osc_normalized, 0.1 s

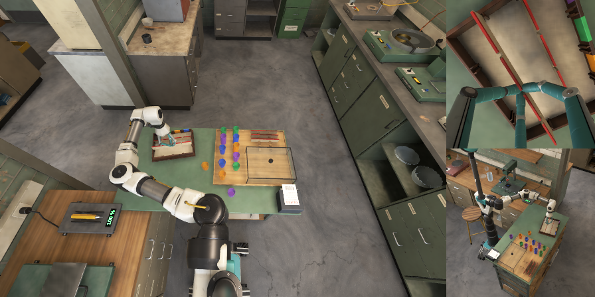R 342 -701 65, -8 1 -100, -75 -66 5, 0, tips 0 -4 198, 7 4 199, -4 3 199. Base. Head -88 58. Camera -16 -80 1049, 2 -52 -85, -100 -3 0

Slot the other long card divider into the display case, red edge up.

[-0.001, 0.003, -0.014, 0.000, 0.000, 0.000, 0.82, 0.000, 0.000, 0.000, 0.000, 0.000, 0.000, 0.000, 0.000, 0.000, 0.000, 0.000, 0.000, 0.000, 0.000]
